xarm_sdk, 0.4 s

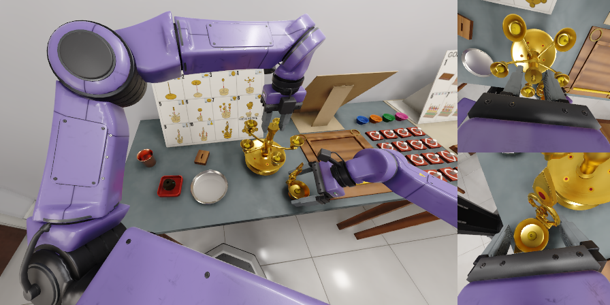R 394 -116 39, -10 64 -76, 99 16 0, 94. L 496 1 183, 0 0 -100, 41 -91 0, 43. Base. Head 18 52. Camera 122 23 497, 59 19 -79, 31 -95 0
right.set_servo_cartesian([394.4, -115.6, 38.8, -179.9, -40.3, 99.2])
right.set_gripper_position(850)
left.set_servo_cartesian([495.8, 1.5, 182.7, 180.0, 0.2, 24.2])
left.set_gripper_position(390)
base.move(0.0, 0.0, 0.0)
head.move(17.9, 51.9)

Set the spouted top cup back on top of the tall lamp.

right.set_servo_cartesian([393.3, -112.0, 31.9, -180.1, -40.3, 99.3])
right.set_gripper_position(525)
left.set_servo_cartesian([495.9, 1.6, 182.8, 180.0, 0.1, 85.6])
head.move(18.0, 51.7)
